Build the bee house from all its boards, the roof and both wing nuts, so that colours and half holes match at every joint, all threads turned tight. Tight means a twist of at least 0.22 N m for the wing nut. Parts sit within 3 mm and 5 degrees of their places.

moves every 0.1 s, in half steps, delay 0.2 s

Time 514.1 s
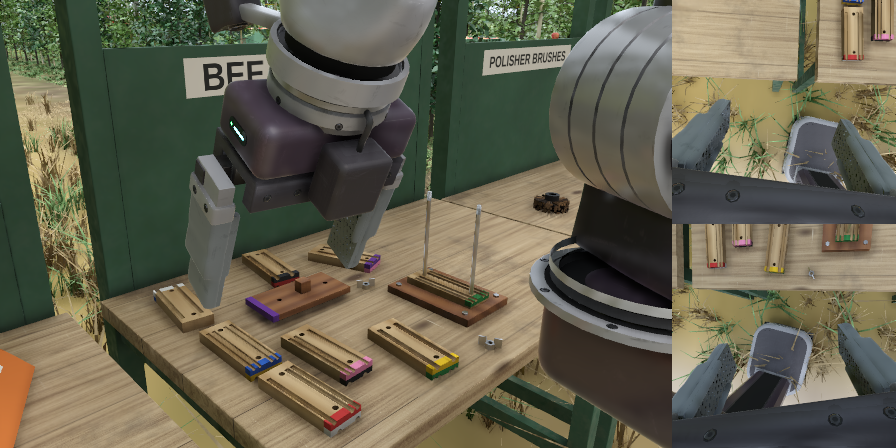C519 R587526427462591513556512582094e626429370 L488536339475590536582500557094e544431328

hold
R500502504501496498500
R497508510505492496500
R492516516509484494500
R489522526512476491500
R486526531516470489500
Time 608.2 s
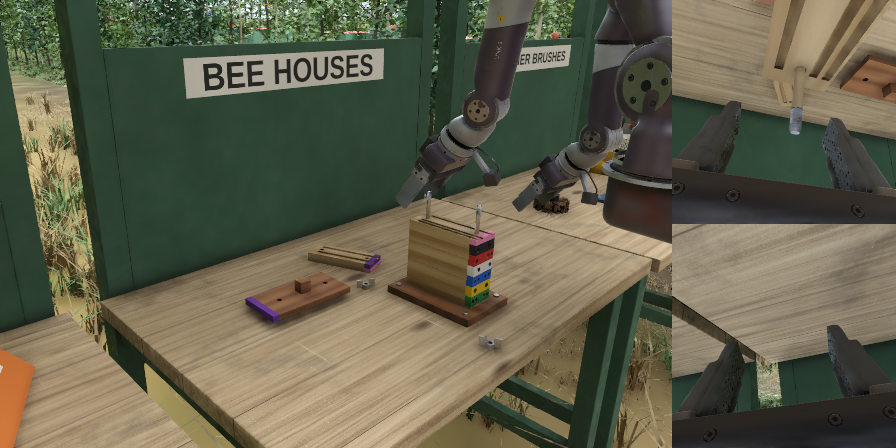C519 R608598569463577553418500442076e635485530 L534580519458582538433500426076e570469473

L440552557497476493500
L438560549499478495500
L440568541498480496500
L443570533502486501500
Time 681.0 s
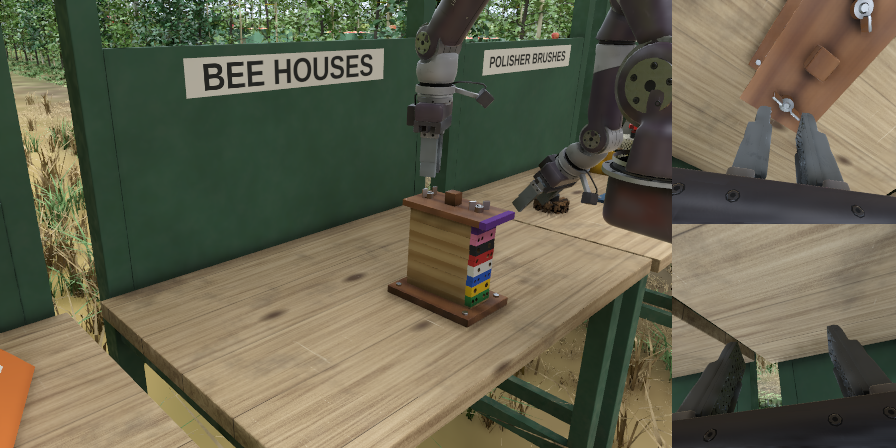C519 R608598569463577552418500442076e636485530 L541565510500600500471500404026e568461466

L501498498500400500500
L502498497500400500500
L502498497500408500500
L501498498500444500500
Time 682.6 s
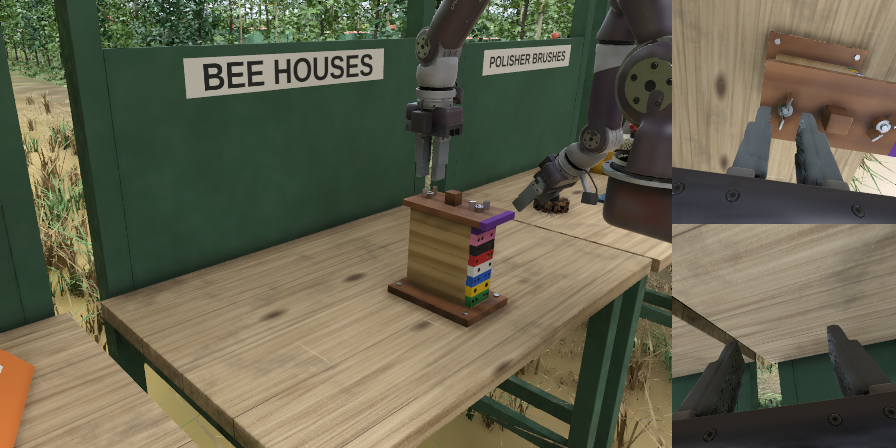C519 R608598569463577552418500442076e636485530 L541567510500600500566500425026e568462467

L502520497502512501500
L502520497
L501512498500500500500
hold
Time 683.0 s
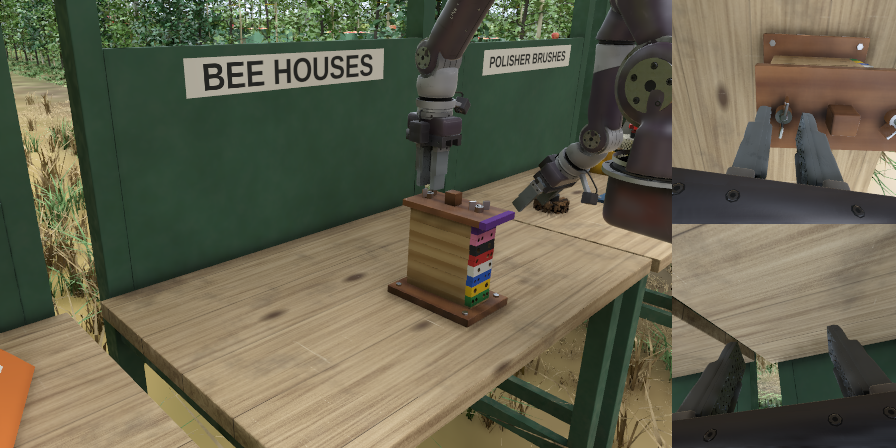C519 R608598569463577552418500442076e636485530 L541572509500600500556500417026e567464468

hold
L502498497500500500494
hold
L501498498500500500494
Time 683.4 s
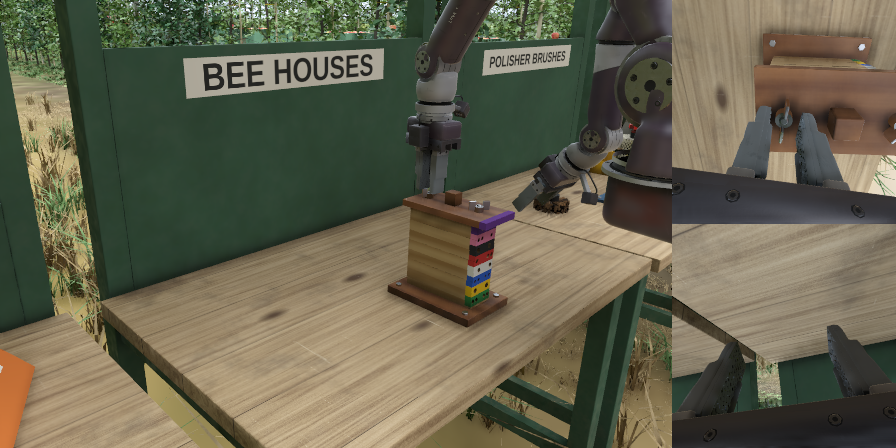C519 R608598569463577552418500442076e636485530 L541573509500600500556500417023e566465468

hold
L501498498500500500495
hold
L501498498500500500497
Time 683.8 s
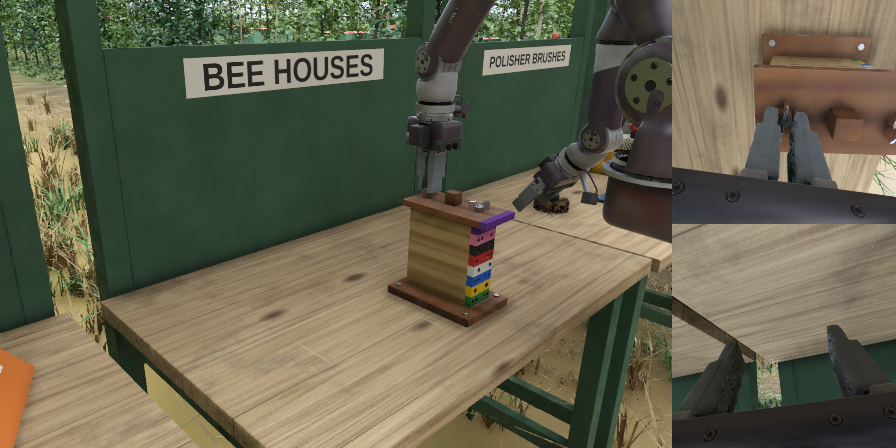C519 R608598569463577552418500442076e636485530 L541573509500600500556500417007e566465468

hold
hold
hold
L502498497500500500497
L502498497500506500500
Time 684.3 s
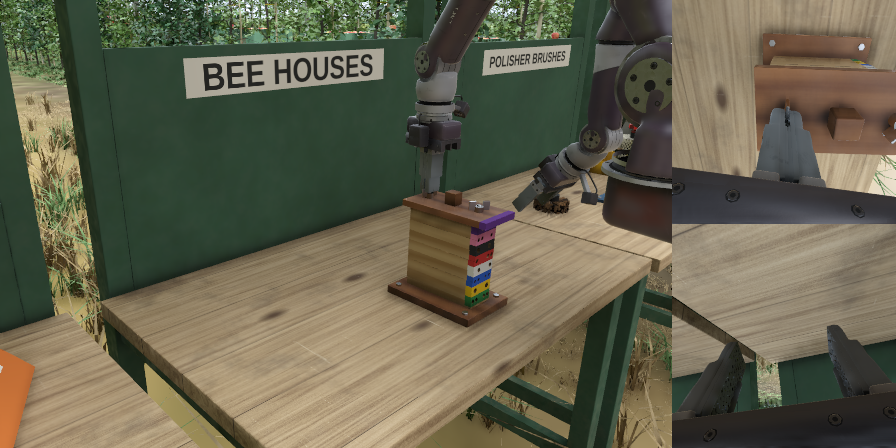C519 R608598569463577552418500442076e636485530 L541573509500600500556500417003e566465468

L501498498500540500500
L501498498500576500504
L502498497500592500500
L502498497500594500500
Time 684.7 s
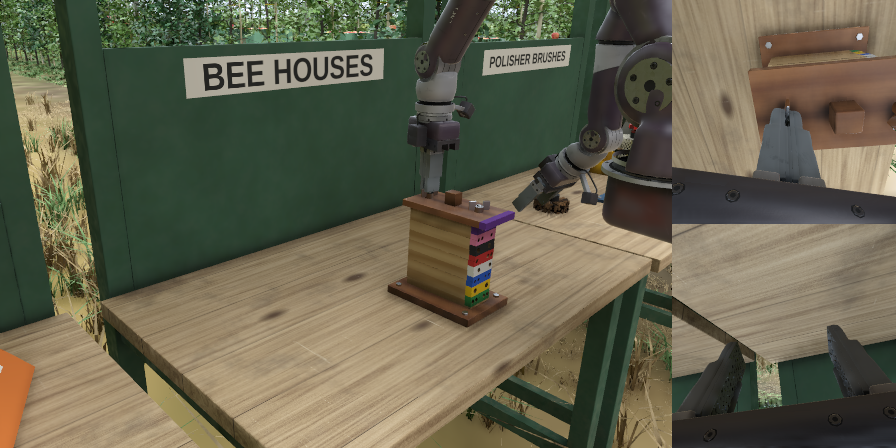C519 R608598569463577552418500442076e636485530 L541573509500600500538500407002e566465468

L502498497500596500500
L502498497500596500500
L502498497499596502500
L500498496499598502500
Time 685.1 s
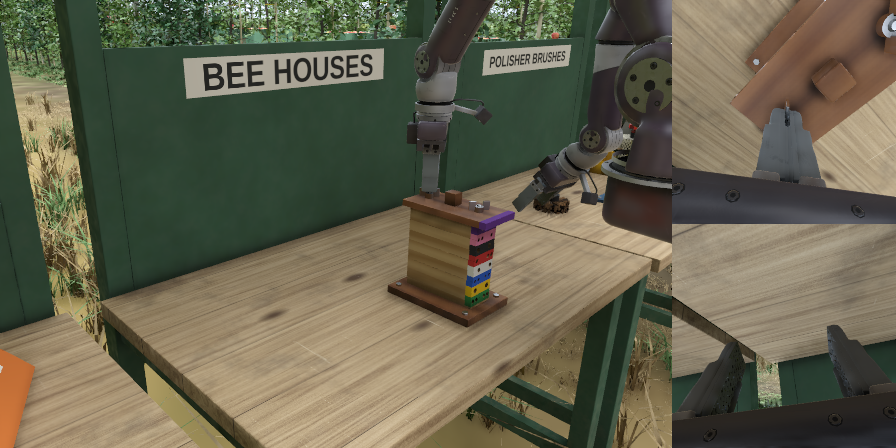C519 R608598569463577552418500442076e636485530 L541573509500600500469500405003e566465468

L500498496500598500500
L500498496500598500500
L500498496501598503504
L500498496501592503500
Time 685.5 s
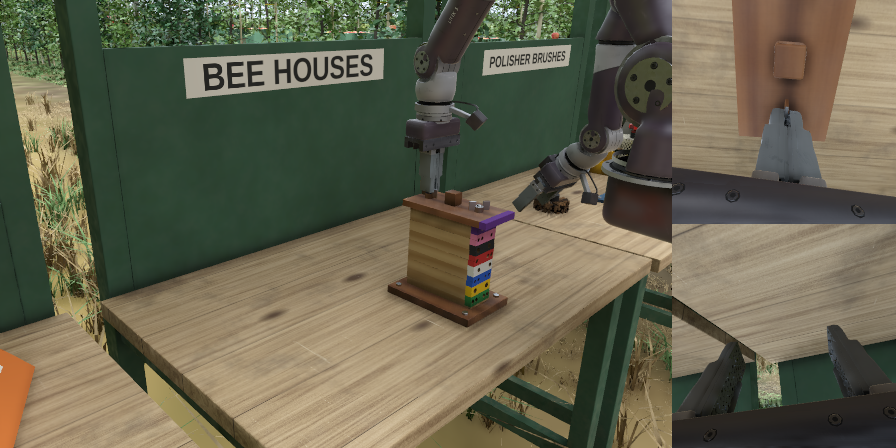C519 R608598569463577552418500442076e636485530 L541573509501600500415501448003e566465468

L500498496499562502504
L499498497500530500504
L499498497500514500504
hold
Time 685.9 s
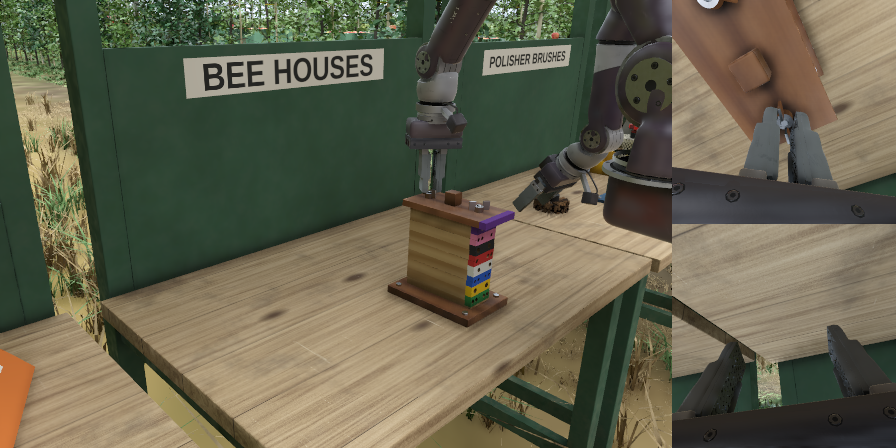C519 R608598569463577552418500442076e636485530 L541573509500600500400500494015e566465468

L499498497499508502504
hold
L499498497500506500500
hold
